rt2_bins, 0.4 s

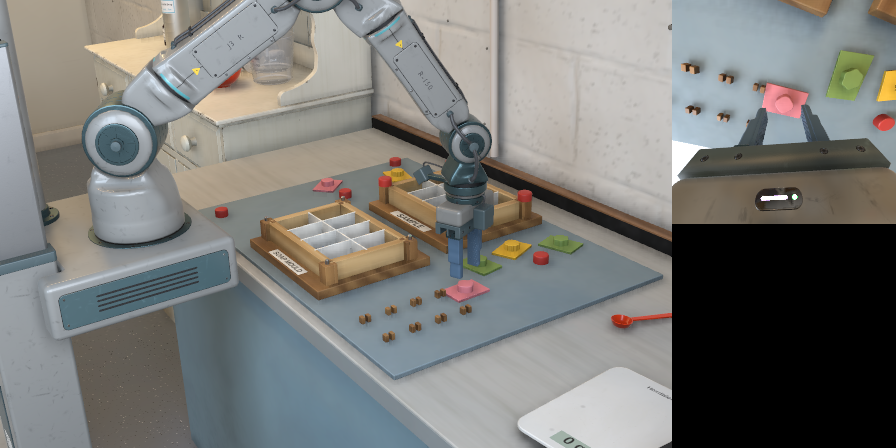R 530 -247 61, 0 0 -100, 93 36 0, 46. Base. Camera -344 -1343 742, 46 80 -39, 85 -52 -5

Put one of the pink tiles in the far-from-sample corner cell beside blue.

0 129 127 103 128 128 100 148 128 128 128
